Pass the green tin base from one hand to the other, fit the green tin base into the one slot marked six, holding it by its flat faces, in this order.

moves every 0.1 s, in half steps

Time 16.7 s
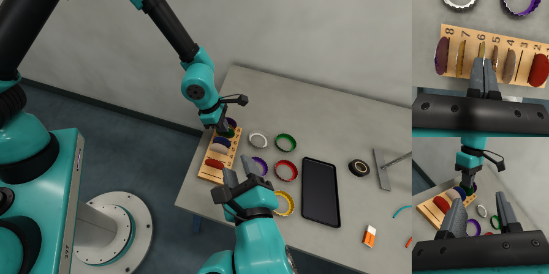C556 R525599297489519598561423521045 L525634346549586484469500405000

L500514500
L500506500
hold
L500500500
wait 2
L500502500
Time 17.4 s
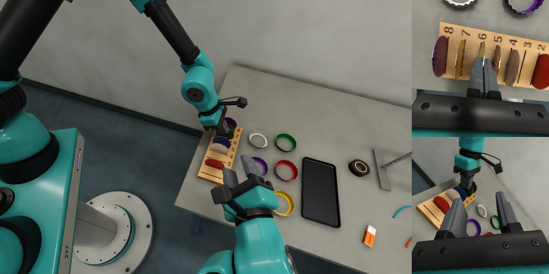C556 R525599297489519598561423521045 L525636346549586484469500405000

L500504500
L500508500
L500510500
L500514500
L500514500
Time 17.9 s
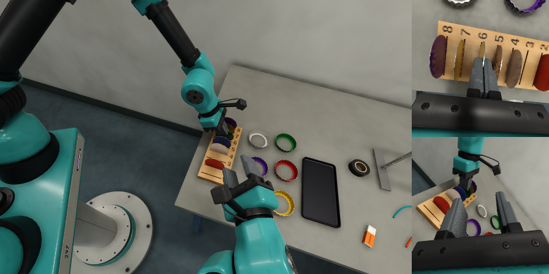C556 R525599297489519598561423521045 L525639346549586484469500405000

L500512500
L500508500
hold
hold
L500500500500500500517
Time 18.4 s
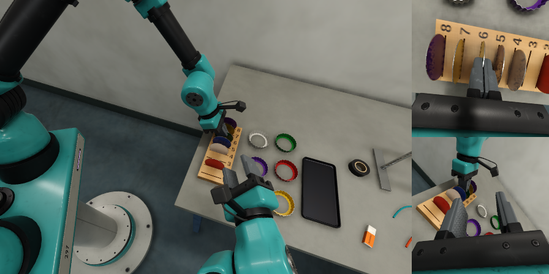C556 R525599297489519598561423521045 L525640346549586484469500405000

hold
hold
hold
L500498500
L496492501
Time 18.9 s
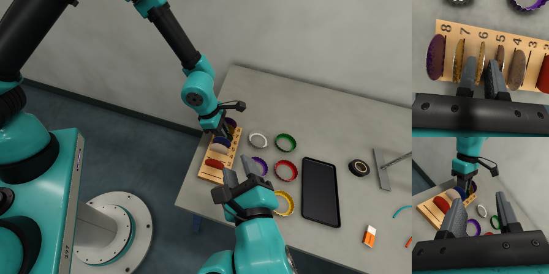C556 R525599297489519598561423521045 L525640346549586484469500405017

L490482503
L484470506
L478460508
L469444510
L462436511
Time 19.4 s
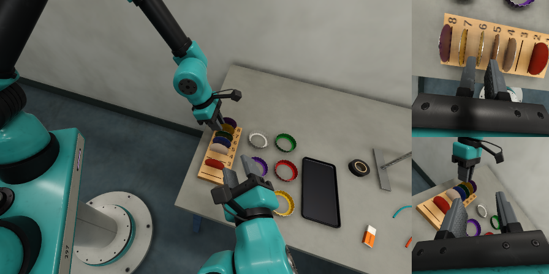C556 R525599297489519598561423521045 L520631348549586484469500405017

L455426515503500500500
L450424516504500499500
L459438514
L474460509
L488480505
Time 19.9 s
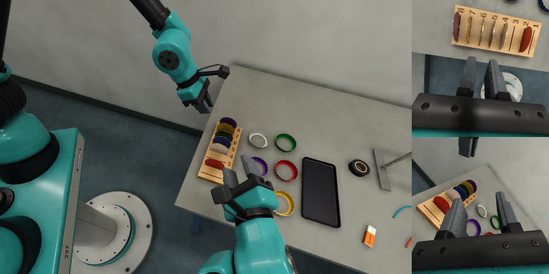C556 R525599297489519598561423521045 L509613352550586486469502405017

hold
L500500500
hold
hold
hold
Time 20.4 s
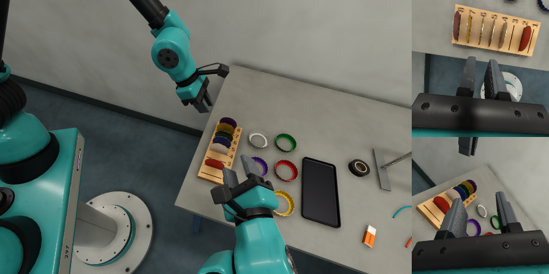C556 R525599297489519598561423521045 L508613352549586486469502405017

hold
hold
hold
hold
hold
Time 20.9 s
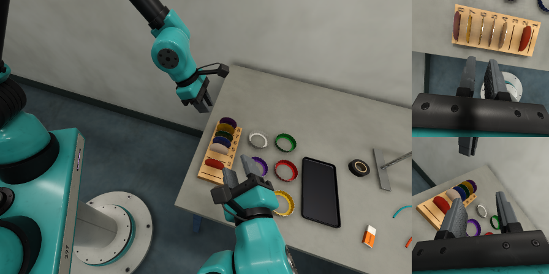C556 R525599297489519598561423521045 L508613352549586486469502405017

done
